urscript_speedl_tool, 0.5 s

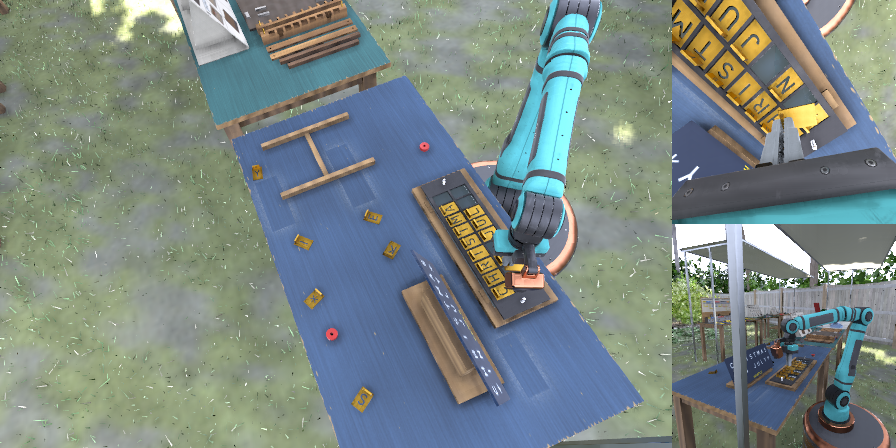R 332 973 415, 0 100 0, 100 0 -9, 3. Base. Camera 1918, -9 87 49, 99 10 0

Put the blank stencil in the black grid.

speedl(in_tool([0.105, -0.022, 0.074, 0.00, 0.00, -0.71]), a=5)
rq_move(255)
set_base([0.000, 0.000, 0.000])
